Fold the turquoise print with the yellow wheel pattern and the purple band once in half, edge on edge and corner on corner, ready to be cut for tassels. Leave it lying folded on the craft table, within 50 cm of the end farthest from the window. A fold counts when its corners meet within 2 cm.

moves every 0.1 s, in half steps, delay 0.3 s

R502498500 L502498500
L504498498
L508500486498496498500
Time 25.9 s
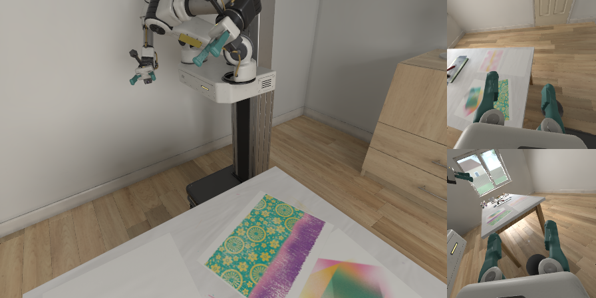C534 R415575489514507401402512487072e418508586 L488535393446550432445541573072e449518469

L513502466496488498500
L519504442494480496500e500502486
L524504417490472494500e502502482
L530504399488464494500e501504476
L535508385484456498500e503508468
L539512375482450502500e503508464
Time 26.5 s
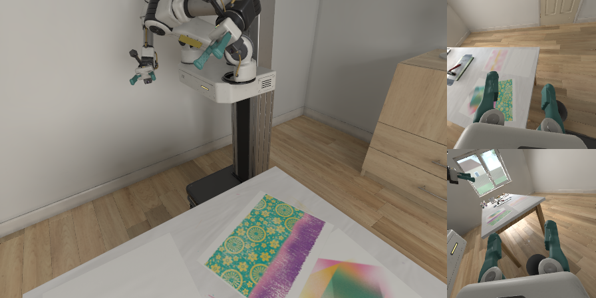C534 R415575489514507401402513487072e418508586 L490535387452549427441543568072e450518467

L541520375480446508500e505510462
L543530379480440514500e505512460
L544544391480434522500e507512462
L544560409485430530500e507512462
L542580429487428536500e509512462
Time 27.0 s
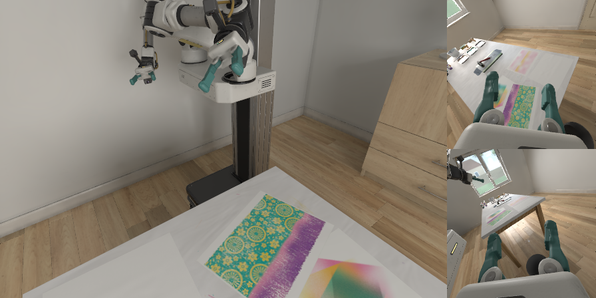C534 R415575489514507401402513487072e418508586 L498538358481540410422550538072e451519459

L537598455493426540500e511512462
L530616481499426544500e511510466
L520624506505428544500
L509630526509430542500
L495624540515436540500e513504474
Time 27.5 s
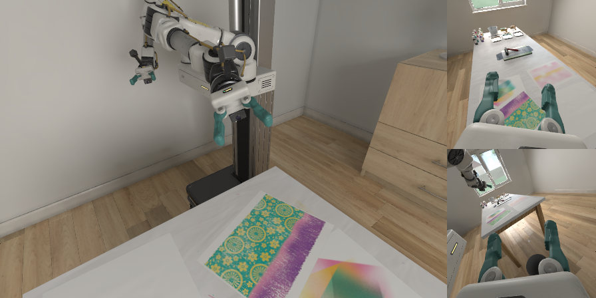C534 R415575489514507401402513487072e418508586 L508555336527530409406528482072e454522448

L485610548517444534500e514502478
L479594550519452530500e514500480
L479570546517464524500e510500484
L483546534512476518500e508498488
L490524520508486510500
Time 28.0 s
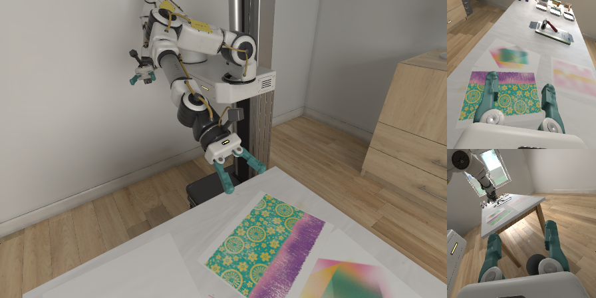C534 R415575488514507401402513487072e418508586 L509585342558551437425502433072e457524441

L496508508
hold
hold
hold
hold
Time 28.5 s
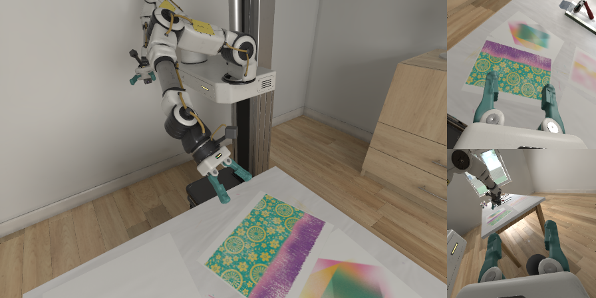C534 R415575488514507401402513487072e418508586 L505596349562563454440500420072e458524439

hold
L504498502
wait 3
L514514490500500500463
L530534477500502500500
L545554465
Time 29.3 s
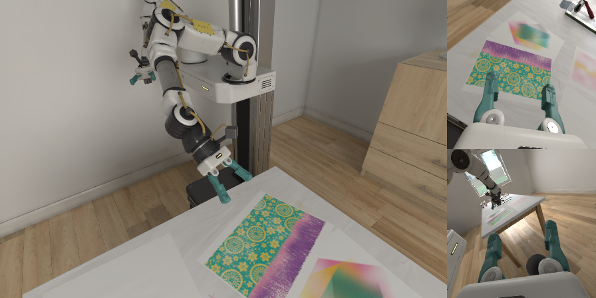C534 R415575488514507401402513487072e418508586 L506596349562564454440500420072e458523439

L551566457498504500500
L549578459
L543582465
L531572475
L524556483
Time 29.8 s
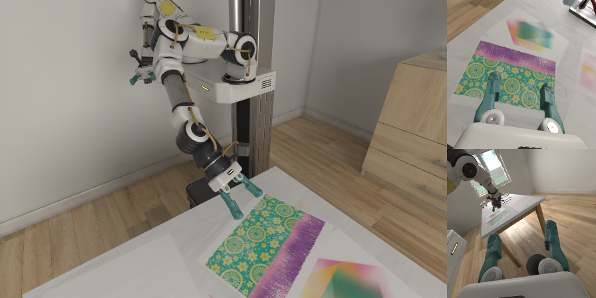C534 R415575489514507401402513487072e418508586 L513606343562563453439500420056e462531431

L512540494
L504530498
L500524502
L500518502
L500510502
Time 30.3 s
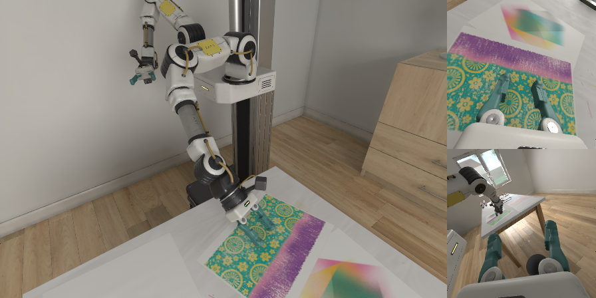C534 R415575488514507401402512487072e418508586 L520622337561563453439500421035e468545423

hold
hold
hold
L502500500
L502504500
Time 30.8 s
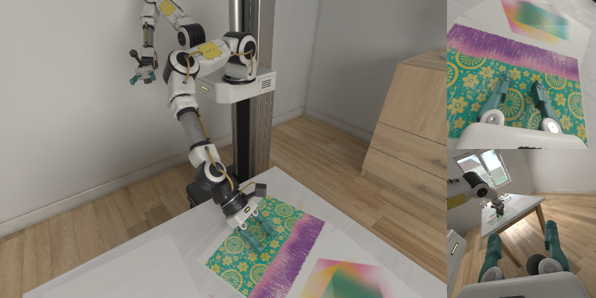C534 R415575488514507401402513487072e418508586 L520627337561563452439500421035e468548422

L502508502
L502498502
hold
hold
hold
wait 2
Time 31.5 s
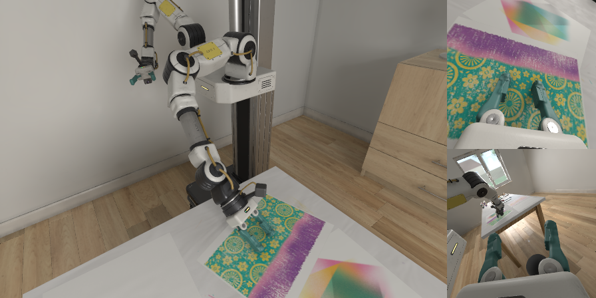C534 R415575488514507401402513487072e418508586 L520627337561563452439500421035e468548422

L500502500
L500504500
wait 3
L498504510504494506500
L496506520508488512500
L495506530512478516500
L493506536512472518500
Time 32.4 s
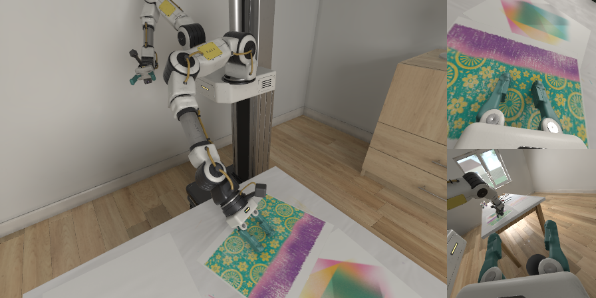C534 R415575489514507401402513487072e418508586 L520627337561563452439500421035e469549422

L491506540512468520500
L491506540512466522500
L491506542510466522500
L489506542509466524500
L489506542509466524500
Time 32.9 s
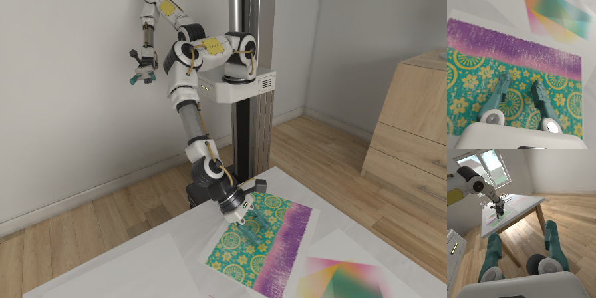C534 R415575489514507401402513487072e418508586 L518627343560573468453500412035e471541420

L489506540509466524500
L491506540507466524500
L491506542505466524500
L491506542503468524500
L489506542503468524500
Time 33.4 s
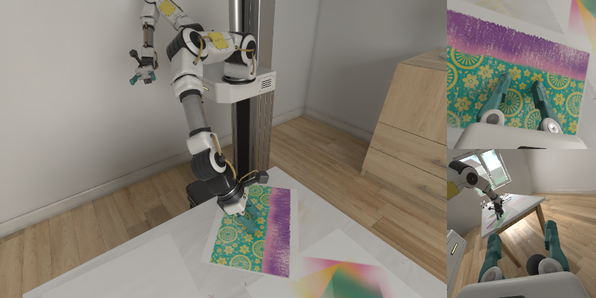C534 R415575489514507401402513487072e418508586 L515627353551585489480500402035e476534418

L489506542501466524500
L489506542501466524500
L489506544499466524500
L489506542496466522500
L487506542496466522500e516472504
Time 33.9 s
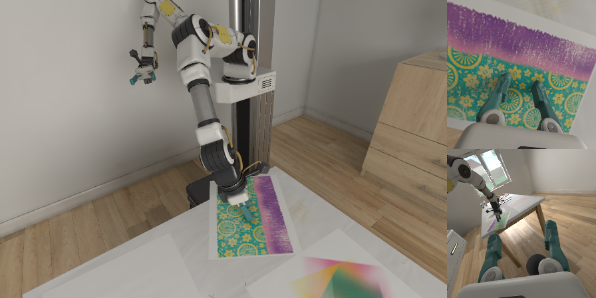C534 R415575489514507401402513487072e418508586 L512627362535594502507500400035e481526418

L487506542494466522500e518472504
L485506540492468522500
L483506538492468522500
L483506534492470520500
L483506532492474516500
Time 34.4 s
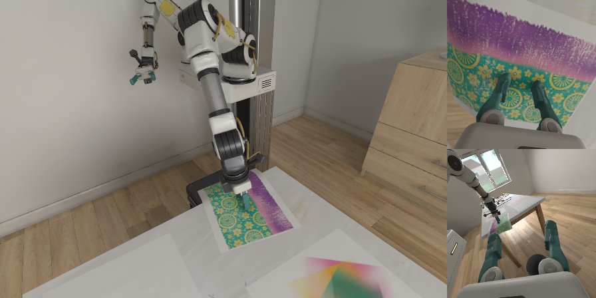C534 R415575489514507401402513487072e418508586 L509628372515599505535500406035e485518419

L483506534496484510500
L481506534496492504500
L483508528490498496500
L488510522482500488500
L492512514474500483500
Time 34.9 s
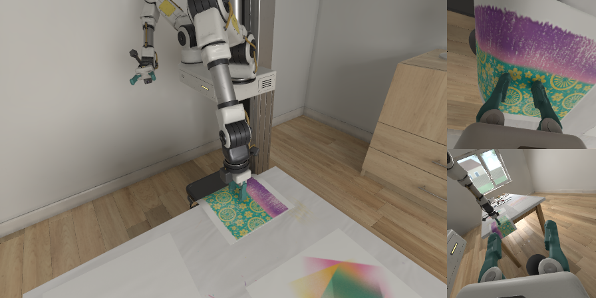C534 R415575489514507401402512487072e418508586 L505628379500600500555500416035e491511420

L496514510470500479500
L498514506468500479500
L500512504468500479500
L500512502468500479500
L502512502468500479500
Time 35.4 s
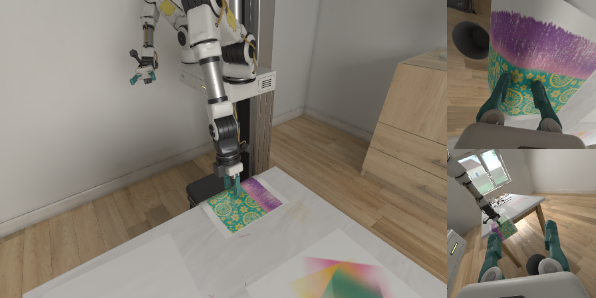C534 R415575489514507401402513487072e418508586 L502629383511598483554479419036e486508425

L502512500470500479500
L504510500472500481500e456538511
L504508498474500483500e462536509
L504508496478500486500
L506506494488500492500
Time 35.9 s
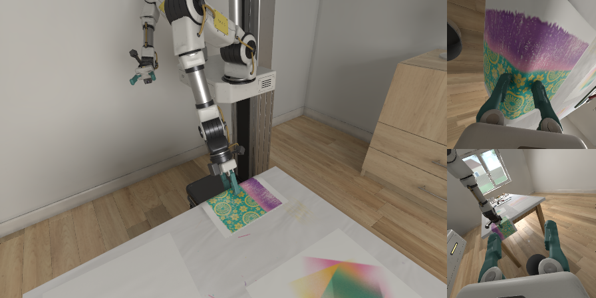C534 R415575489514507401402513487072e418508586 L502631383529585457547448429036e475513428

L508506492
L510504490
hold
hold
hold
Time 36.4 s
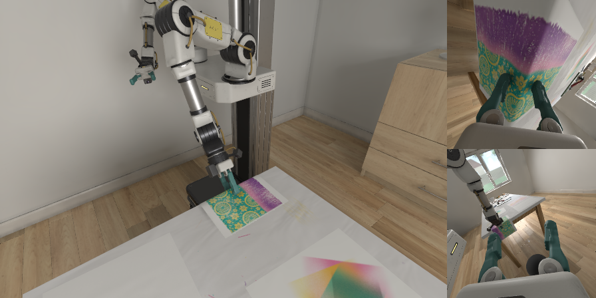C534 R415575489514507401402513487072e418508586 L502632383537575445541434438036e469518430

R504498498
hold
hold
hold
hold
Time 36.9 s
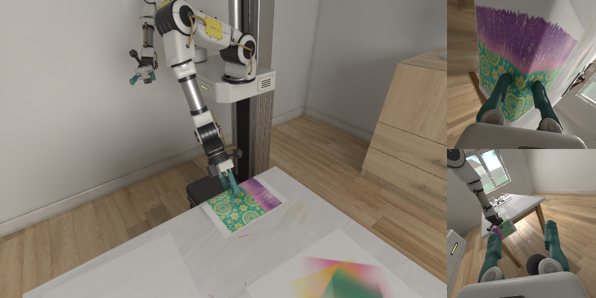C534 R415575489514507401402513487072e418508586 L502632383536575445542434437036e469518430

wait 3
L510504490498500498492
L508504492
L508506494498498500490
L506504494
L506504494500500500500
L508506492500500500491
hold
L508508492
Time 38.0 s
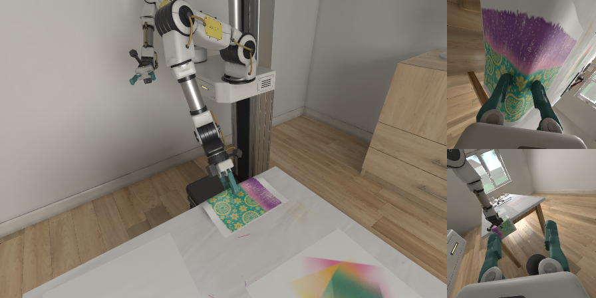C534 R415575489514507401402513487072e418508586 L502631383537575445542433438031e468518430

L508508492500500500490
R504498496 L508506492500500500490
L508506492500500500490
L506504494
L508506492502500500492
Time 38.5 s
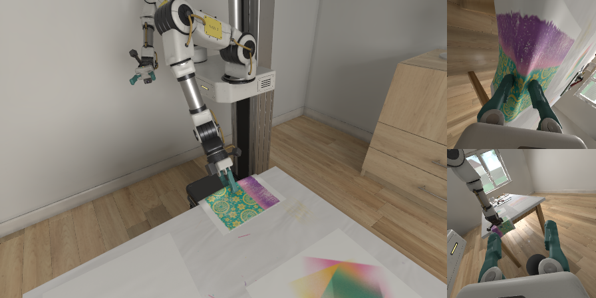C534 R415575489514507401402513487072e418508586 L501631384537574444542433438021e468518431

L506504494
L508504492500498500495
L506504494500498500495
L508504492
L506502494
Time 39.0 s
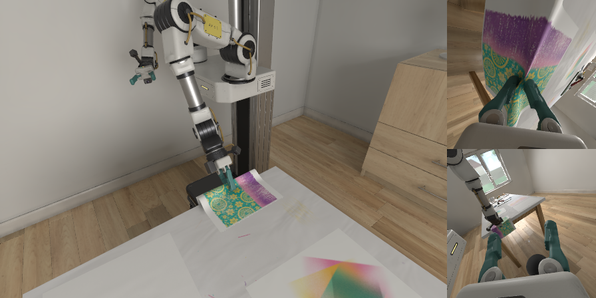C534 R415575489514507401402513487072e418508586 L501630385537575445541434438009e468517432

hold
hold
hold
hold
L502500498500500500500
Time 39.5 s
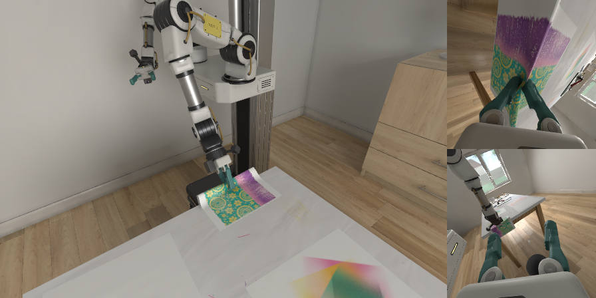C534 R415575489514507401402513487072e418508586 L501629385537575445542434438003e468516432

L502498498
L504494498498500500500
L506474496494500498500
L508448492490500494500
L512418486488500492500
L514402484486500490500
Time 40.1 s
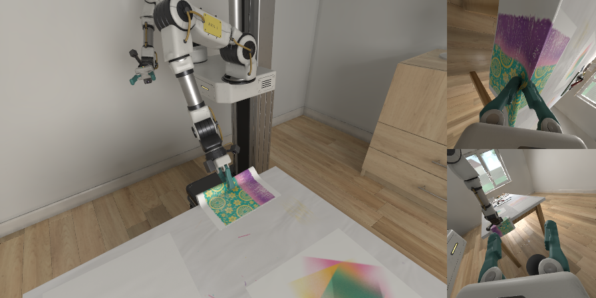C534 R415575489514507401402513487072e418508586 L500629385537575445542434438002e467515433

L519398474484500490500
L527404461486500490500
L539416445488498492500e532462511
L547430433488498492500e532478493
L554458421488500492500
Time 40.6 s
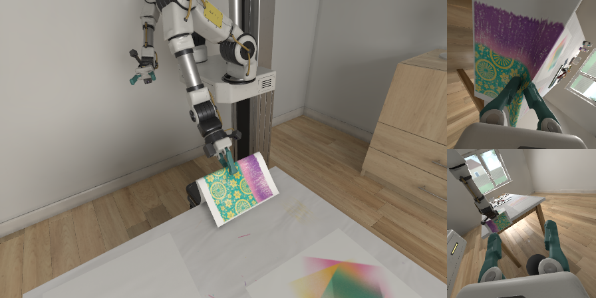C534 R415575489514507401402513487072e418508586 L503610382541567438537426444002e469504443

L556486417488500492500
L548502429
L537508447494500498500
L519504474
hold
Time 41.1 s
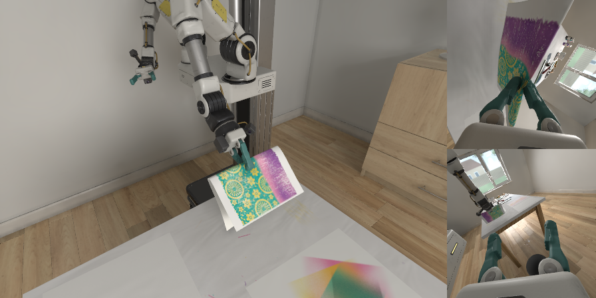C534 R415575489514507401402513487072e418508586 L514597365546558432532418452002e475501439

hold
hold
hold
hold
hold
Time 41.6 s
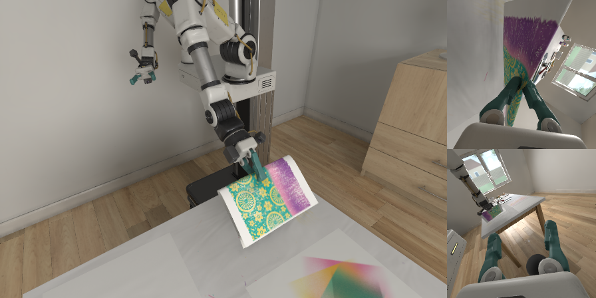C534 R415575489514507401402513487072e418508586 L519598358546556431531417454002e476504434

hold
hold
hold
L498520506
L494544514500500498500
L488568522
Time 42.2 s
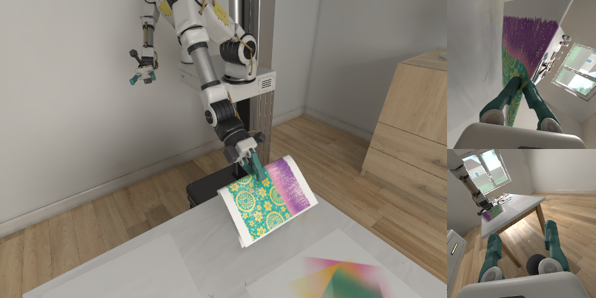C534 R415575488514507401402513487072e418508586 L519598358546556431531417454002e476504434

L483580528
L477584537
L475578543
L477562541
L485544530502500502512e490528494
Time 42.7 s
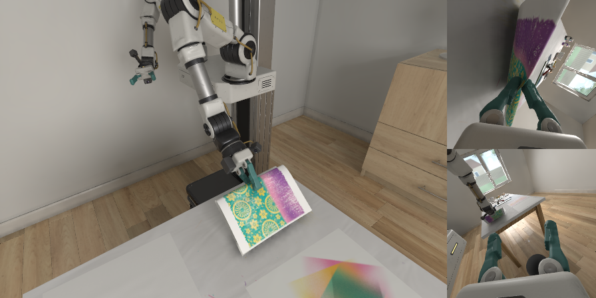C534 R415575488514507401402513487072e418508586 L517610361547555431531417454002e473513430

L492522516510500508500e510498492
L498508504520500514526e528474489
L504498496530500519500
L508496492537500523530
L510498490541500525500
